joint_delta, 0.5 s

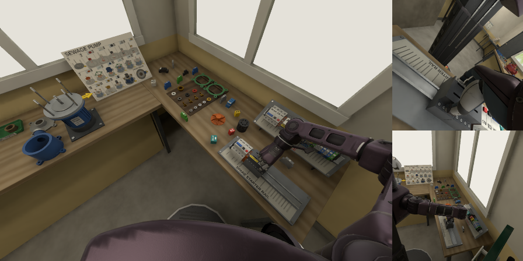R joints 70 60 -104 85 120 -72 -122, 364 -273 78, 0 2 -100, -69 72 1, 33, tips 13 8 104, 13 69 106, 5 38 52, -8 36 47, -18 35 43. Torso joints 718. Base. Camera 122 3 667, 56 5 -83, 8 -100 0

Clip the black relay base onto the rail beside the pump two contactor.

R533537519537507472544520t500487500i500514500m500499507r500497504l501498504 B500500500
